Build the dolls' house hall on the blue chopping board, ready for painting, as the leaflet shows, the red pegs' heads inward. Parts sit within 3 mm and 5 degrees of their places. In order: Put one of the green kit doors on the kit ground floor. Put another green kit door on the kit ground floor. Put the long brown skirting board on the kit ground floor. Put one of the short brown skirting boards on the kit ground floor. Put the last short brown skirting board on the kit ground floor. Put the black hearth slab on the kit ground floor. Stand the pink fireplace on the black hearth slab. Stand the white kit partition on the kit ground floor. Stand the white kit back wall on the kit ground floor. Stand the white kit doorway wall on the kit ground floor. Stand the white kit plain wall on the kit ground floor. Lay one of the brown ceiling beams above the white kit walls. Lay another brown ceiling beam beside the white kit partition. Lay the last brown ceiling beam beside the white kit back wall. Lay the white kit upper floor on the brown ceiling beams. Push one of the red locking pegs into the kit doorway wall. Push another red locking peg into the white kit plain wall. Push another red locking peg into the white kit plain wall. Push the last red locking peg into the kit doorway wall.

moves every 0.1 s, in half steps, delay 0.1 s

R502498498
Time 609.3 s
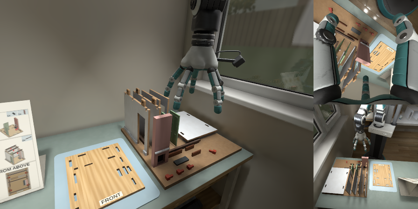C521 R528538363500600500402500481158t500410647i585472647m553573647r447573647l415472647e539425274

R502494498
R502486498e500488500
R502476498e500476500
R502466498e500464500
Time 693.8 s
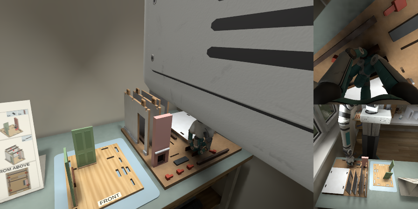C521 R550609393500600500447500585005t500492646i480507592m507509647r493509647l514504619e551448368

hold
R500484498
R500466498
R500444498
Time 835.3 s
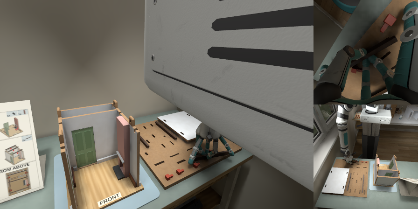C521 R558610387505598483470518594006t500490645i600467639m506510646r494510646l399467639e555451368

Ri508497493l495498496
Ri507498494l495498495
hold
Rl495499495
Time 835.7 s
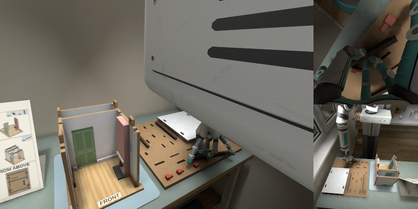C521 R558610387505598483470518594006t500490645i608464632m506510646r494510646l394465635e555451368

Rl496499496
hold
hold
hold
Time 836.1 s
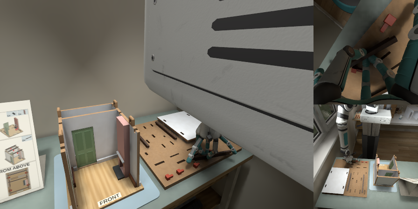C521 R558610387505598483470518594006t500490645i611464630m506510646r494510646l388464629e555451368

R500484498
R500466498
R500444500
R500426498
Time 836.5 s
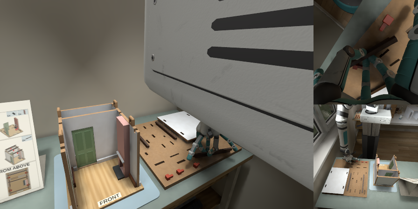C521 R558604387505598483470517594006t500490645i611464630m506510646r494510646l388464629e555444367

R500402498
R497386495
R488378490500500500500
R473378481500498500500
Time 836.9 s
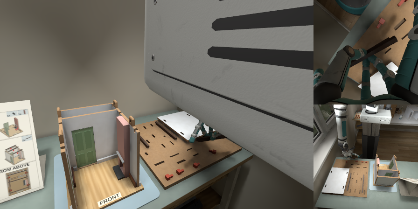C521 R557580387505599484470517594006t500490645i611464630m506510646r494510646l388464629e554423360

R455388469500498500500
R439404458502498502500
R421424444502496502500
R408442438502496502500
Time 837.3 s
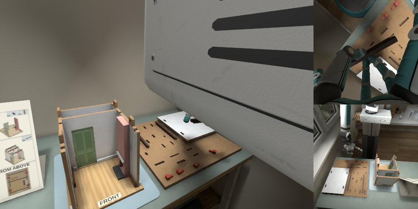C521 R544559378505599486467515593006t500490645i611464630m506510646r494510646l388464629e547404346

R399460432502496502500
R395474429502494502500
R393484429502494502500
R391490431504494503500
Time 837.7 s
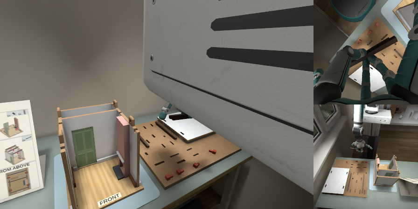C521 R524553365505599488464513592006t500490645i611464630m506510646r494510646l388464629e537397337

R389492432503494505500
R388492434503494505500
R387496438505492505500
R384498444505490505500
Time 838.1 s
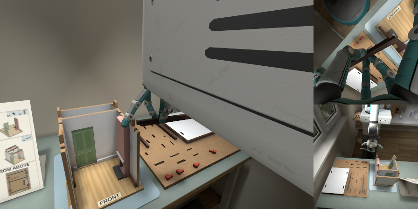C521 R497551349503600492459509591006t500490645i611464630m506510646r494510646l388464629e519394324

R381500449505490505500
R382502455507490505500
R391506461507490505500
R406508468505490505500
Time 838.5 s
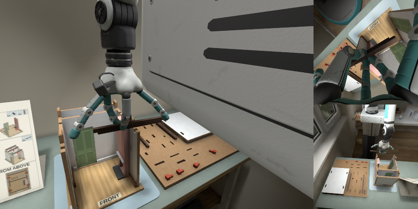C521 R472551339501600497452503587006t500490645i611464630m506510646r494510646l388464629e507397315

R429510476504492503500
R450512484504494503500
R473518491
R493520497
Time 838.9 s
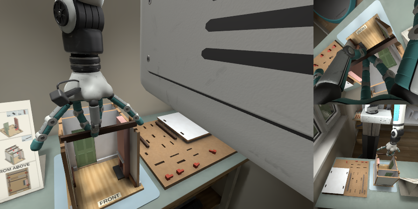C521 R459555335500600500448500585006t500490645i611464630m506510646r494510646l388464629e500401312

R502512500
hold
R502498498
hold
